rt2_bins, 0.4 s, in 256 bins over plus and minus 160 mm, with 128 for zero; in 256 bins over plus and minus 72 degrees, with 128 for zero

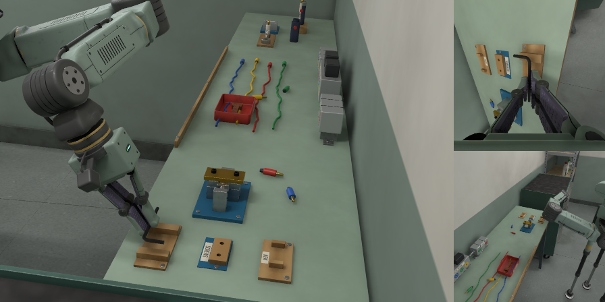R 284 -528 50, 38 -34 -86, -56 65 -51, 4. Base. Camera -143 -1152 543, 62 65 -44, 74 -67 6

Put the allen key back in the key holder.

0 128 128 113 128 128 128 255 128 128 128
